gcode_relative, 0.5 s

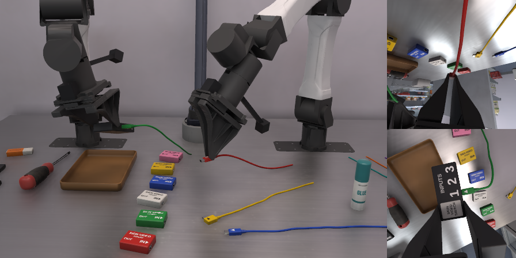R 294 -178 138, -6 21 -98, 22 96 19, 43. L 335 37 92, 43 -52 -74, 84 54 10, 10. Camera 1056 42 396, -94 -5 -33, -6 100 0

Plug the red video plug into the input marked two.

T1 G91 G1 X0.0 Y0.0 Z0.0 A0.0 B0.0 C0.0 S33.2
T2 G91 G1 X-42.2 Y-61.9 Z55.1 A10.7 B-5.8 C-32.2 S0.0
